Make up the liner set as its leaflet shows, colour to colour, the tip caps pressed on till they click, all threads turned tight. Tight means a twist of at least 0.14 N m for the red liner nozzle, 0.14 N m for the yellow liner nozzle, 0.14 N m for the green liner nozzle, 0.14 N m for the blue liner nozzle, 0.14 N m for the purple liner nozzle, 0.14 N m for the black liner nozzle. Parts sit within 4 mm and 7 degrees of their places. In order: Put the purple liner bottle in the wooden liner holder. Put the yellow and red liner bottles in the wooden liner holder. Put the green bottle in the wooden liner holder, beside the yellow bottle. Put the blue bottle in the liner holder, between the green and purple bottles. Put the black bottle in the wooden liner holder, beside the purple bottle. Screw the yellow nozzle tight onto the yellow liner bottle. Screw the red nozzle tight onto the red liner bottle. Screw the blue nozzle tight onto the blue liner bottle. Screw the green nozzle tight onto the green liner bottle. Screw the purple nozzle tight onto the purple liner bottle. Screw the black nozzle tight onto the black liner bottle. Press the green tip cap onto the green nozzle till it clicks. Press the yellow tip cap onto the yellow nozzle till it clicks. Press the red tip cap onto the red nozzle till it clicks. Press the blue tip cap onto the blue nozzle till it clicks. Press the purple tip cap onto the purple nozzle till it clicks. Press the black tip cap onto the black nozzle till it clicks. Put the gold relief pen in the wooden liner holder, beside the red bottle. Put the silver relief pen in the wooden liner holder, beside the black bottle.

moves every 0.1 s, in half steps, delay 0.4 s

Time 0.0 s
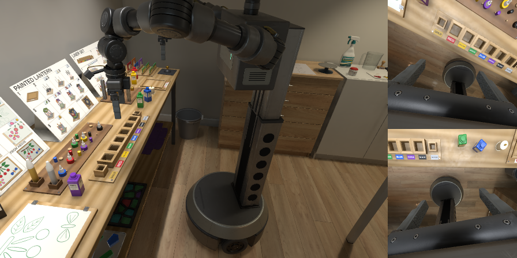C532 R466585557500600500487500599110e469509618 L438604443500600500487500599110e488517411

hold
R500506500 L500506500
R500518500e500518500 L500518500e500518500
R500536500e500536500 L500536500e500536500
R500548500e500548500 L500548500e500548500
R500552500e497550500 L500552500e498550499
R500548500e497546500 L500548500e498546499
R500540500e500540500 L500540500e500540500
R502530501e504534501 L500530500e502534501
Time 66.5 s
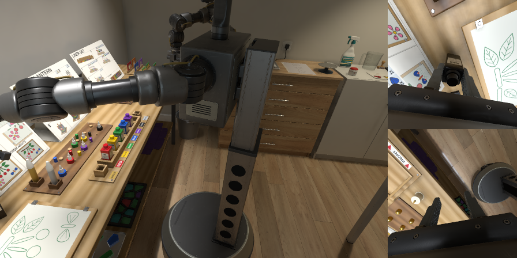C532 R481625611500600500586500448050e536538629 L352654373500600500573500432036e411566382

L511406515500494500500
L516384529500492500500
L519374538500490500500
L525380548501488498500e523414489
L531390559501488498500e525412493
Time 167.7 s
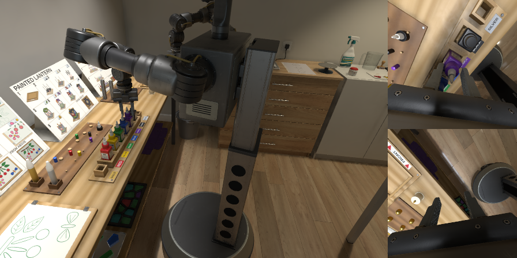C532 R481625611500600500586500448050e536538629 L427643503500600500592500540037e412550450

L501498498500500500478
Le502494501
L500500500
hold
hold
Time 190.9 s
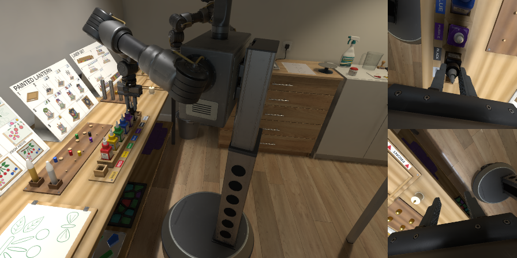C532 R481625611500600500586500448050e536538629 L429644519499600500408499539027e424538468

L501500498500612500500
L501500498500612500500
L500500500500604500510
L500500500498566499500
L500500500498526499500
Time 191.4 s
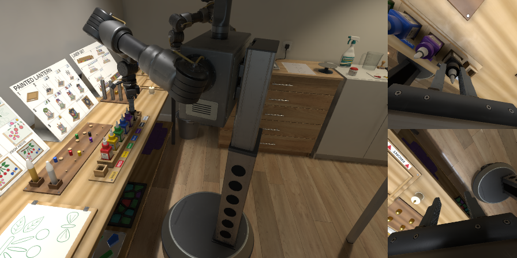C532 R481625611500600500586500448050e536538629 L429644519500600500476500597027e425538469

hold
L501498498500492500500
L501498498500456500500
L500500500500418500500
L498502499502398501500
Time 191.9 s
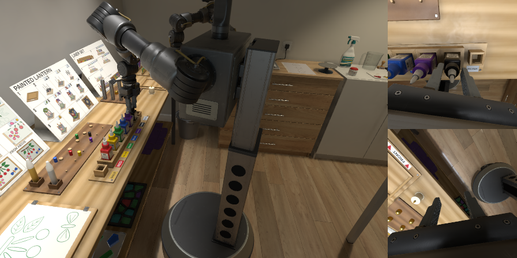C532 R481625612500600500586500448050e536538629 L429644519500600500536501593037e428533471

L498500499502396501500
L501500498500396500500
L500500500500396500500
L500500500500396500500
L500500500500396500500
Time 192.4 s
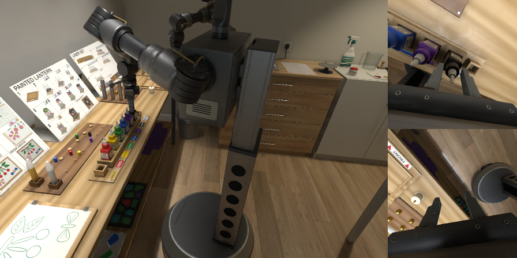C532 R481625611500600500586500448050e536538629 L429644519500600500468500595037e424538468

L500500500500396500500
L500500500500402500500
L500500500502438501500
L501500498
L501500498500498500500
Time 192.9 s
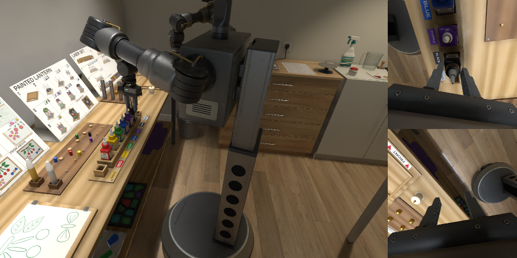C532 R481625611500600500586500448050e536538629 L429644519500600500404500528037e420545466

L500498500500500500479
hold
hold
hold
hold
hold
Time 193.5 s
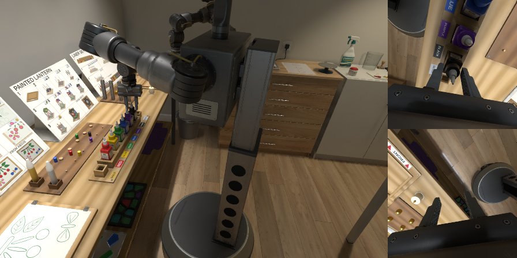C532 R481625611500600500586500448050e536538629 L429644519500600500400500500037e419547465

L500500500500506500500
L500500500500538500500
L501500498500574500500
L501500498500590500500
L500500500500594500500
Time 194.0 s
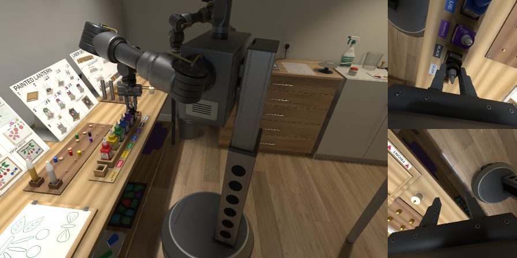C532 R481625611500600500586500448050e536538629 L429644519500600500400500502027e419547465

L500500500500594500500
L500500500500588500500
L500500500500556500500
hold
hold
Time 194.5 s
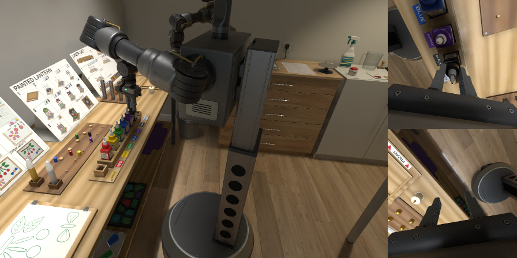C532 R481625611500600500586500448050e536538629 L429644519500600500424500566027e421543466

hold
L501500498500532500500
L501500498500560500500e513480509
L500500500500562500500
L500500500500550500500
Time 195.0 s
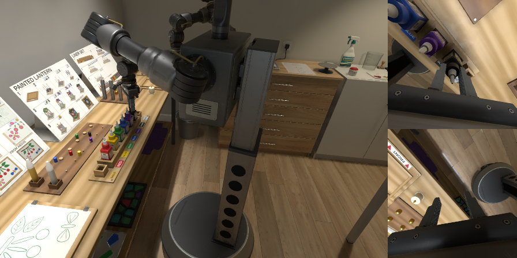C532 R481625611500600500586500448050e536538629 L429644519500600500450500586027e423541467

L501500498500530500500
hold
hold
hold
L500500500500502500511
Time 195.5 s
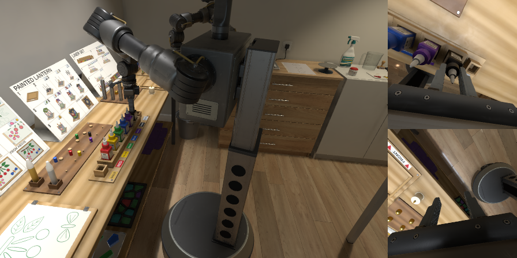C532 R481625611500600500586500448050e536538629 L429644519500600500492500600027e425537469

hold
hold
hold
L498496499500496500500
L500476500500484500500
L497452498500470500496
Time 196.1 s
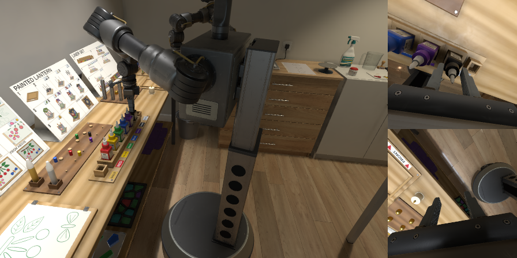C532 R481625611500600500586500448050e536538629 L429644519500600500493500600038e425537469

L484434488500452500500
L464434474500436500492
L432472454500434500500
L402514437500440500500
L388538429500442500500
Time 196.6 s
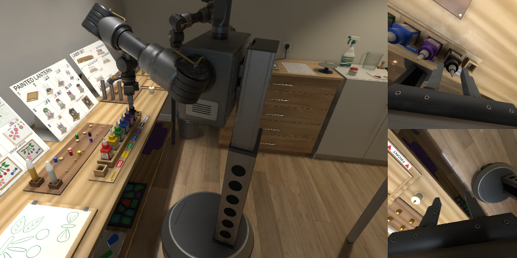C532 R481625612500600500586500448050e536538629 L428635518500600500472500596034e425532465

L387542428500442500500
L393542430500442500500
L394540431499442502497
L391540432500442503500
L393542430500444503500e476562461
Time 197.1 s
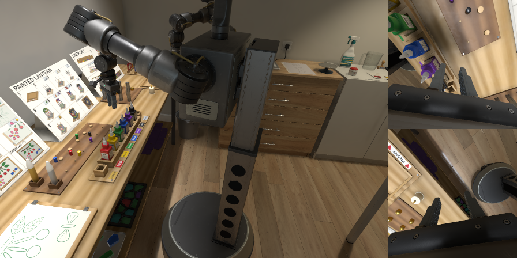C532 R480625611500600500586500448050e536538629 L403637503500600500424500565029e415537449

L408536439500452500500
L428528453500462500500
L459514475499478502500
L487504493
hold
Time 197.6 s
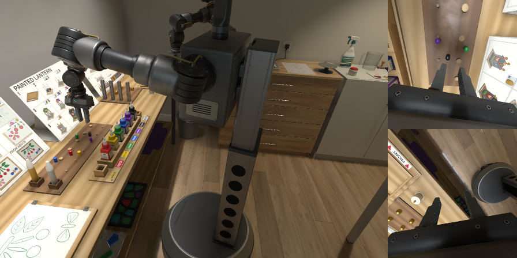C532 R481625611500600500586500448050e536538629 L376648485501600500402501519026e408551439

hold
hold
hold
L500514500
L500528500
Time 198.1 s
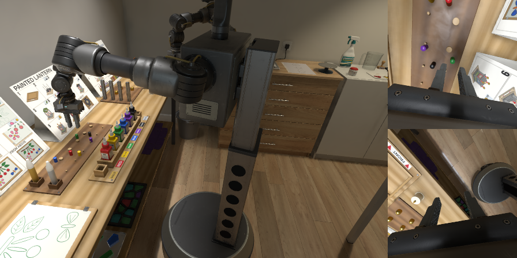C532 R481625612500600500586500448050e536538629 L371650482500600500400500509026e408554439

L500544500
L500552500e496548502
Re500500500 L501548498
L500536497502500501474
L500518500
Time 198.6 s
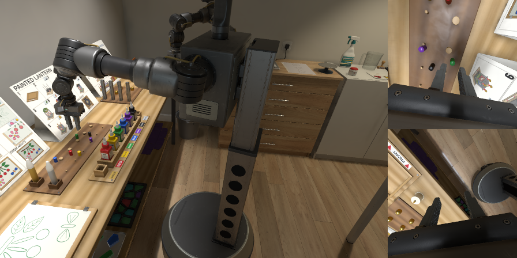C532 R481625611500600500586500448050e536538629 L370655482500600500400500509026e408558440

L501510498500500500500
hold
hold
hold
L500496500
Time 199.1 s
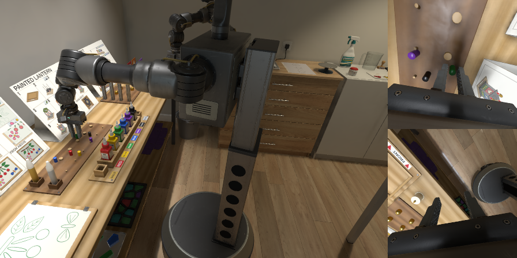C532 R481625611500600500586500448050e536538629 L371663481500600500400500510014e408565440

L503474500
L511450498
L546434491
L586428483
L608428477
L615430477
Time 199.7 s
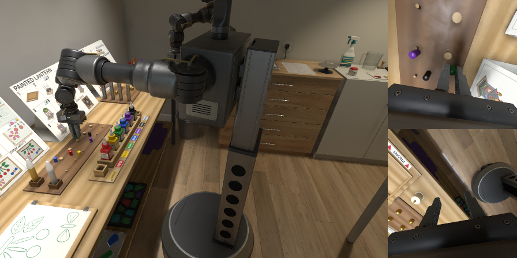C532 R481625611500600500586500448050e536538629 L371660482500600500400500510013e407561438

L618432476
L617434478
L617434478e511446474
L611442479e517434487
L589468483e514454501
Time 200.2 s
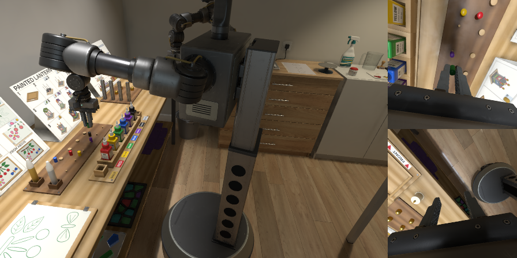C532 R481625611500600500586500448050e536538629 L395641477499600501400499510013e407545421

L558498488e505486506
L525508496
L506506499
hold
hold
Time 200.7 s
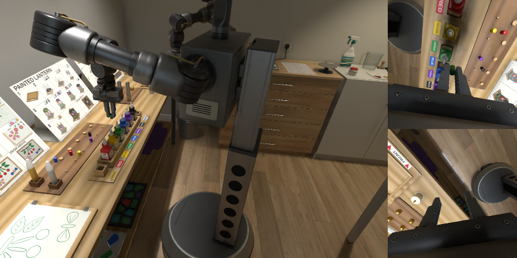C532 R481625611500600500586500448050e536538629 L422628471499600500400499510013e410534417

L503504500
L500510500
L499518502
L500522500
L501522498
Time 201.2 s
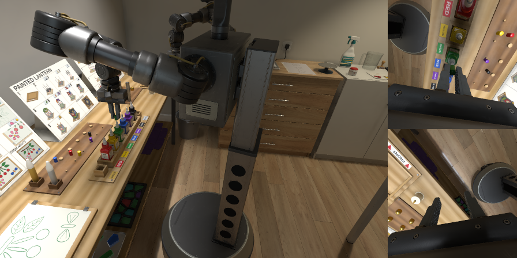C532 R481625611500600500586500448050e536538629 L424629471500600500400500510013e409535418

L500520500
L500514500
L500510500
L501510498
hold
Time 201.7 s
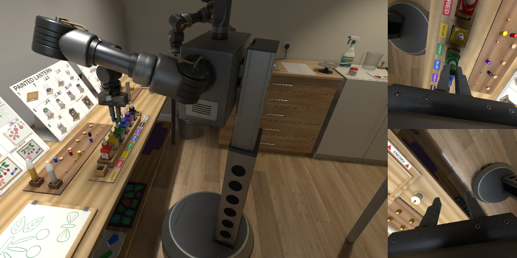C532 R481625611500600500586500448050e536538629 L424634471500600500400500510013e408539419

hold
L500504500
L500500500500500500513
hold
L501500498
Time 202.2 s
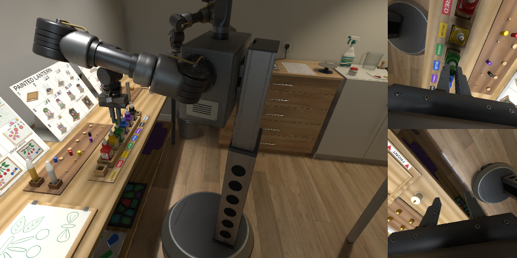C532 R481625611500600500586500448050e536538629 L424635471499600500400499510013e408539419

L501498498
L500494500
L498474499
L494458495
L464470479
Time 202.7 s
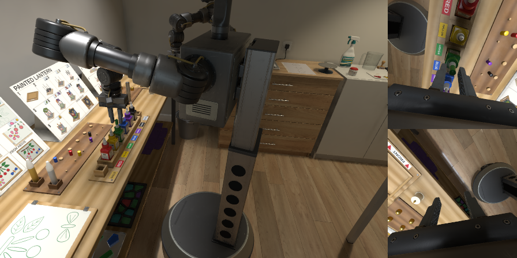C532 R481625611500600500586500448050e536538629 L424635471499600500400499510026e408539419

L432498461
L410534447e495526442
L400560440e493542448
L397572441e493548455
L400570443500500500500
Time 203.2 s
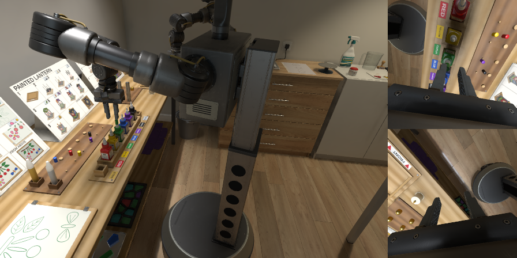C532 R481625612500600500586500448050e536538629 L416629467499600500400499510026e409536412

L415562451
L435548461
L462528478
hold
hold
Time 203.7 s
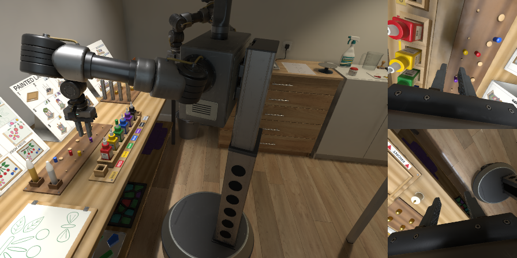C532 R481625611500600500586500448050e536538629 L391646453501600500400501510026e407547401

hold
L500500500
hold
L500508500
L502520501
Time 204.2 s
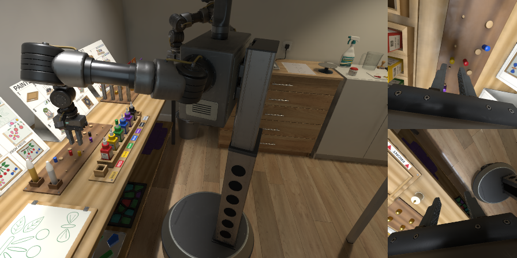C532 R481625612500600500586500448050e536538629 L386650450500600500400500510026e407550401

L502536501
L500548500
L501552498
L501544498
L500528500500500500475
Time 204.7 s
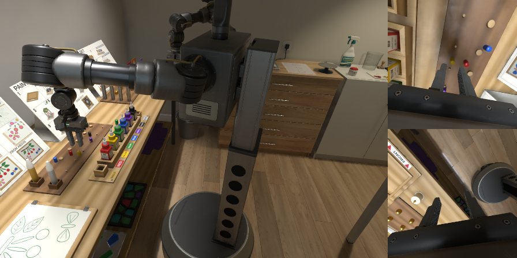C532 R481625611500600500586500448050e536538629 L386654450500600500400500510026e406553401

L500512500
hold
hold
hold
hold
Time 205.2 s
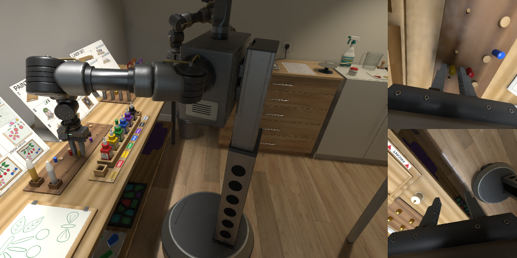C532 R481625611500600500586500448050e536538629 L386663450500600500400500510016e406559403

L500486500
L503462500
L524436505
L557418509
L584408514e513432482
L596406514
